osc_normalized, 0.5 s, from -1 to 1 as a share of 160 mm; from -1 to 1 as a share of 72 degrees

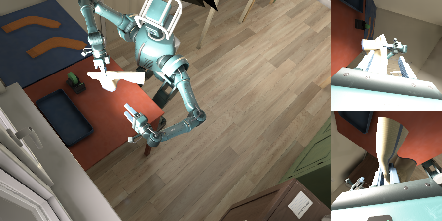R 420 31 263, 8 45 -89, -65 -65 -39, 15. L 462 279 274, 3 -100 1, -1 1 100, 68. Base. Camera 858 762 1331, -44 -29 -85, -73 66 16

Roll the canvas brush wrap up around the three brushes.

[-0.006, -0.012, -0.004, -0.154, 0.248, -0.557, 1.00, 0.002, 0.006, 0.000, 0.000, 0.000, 0.000, -0.23, 0.000, 0.000, 0.000]
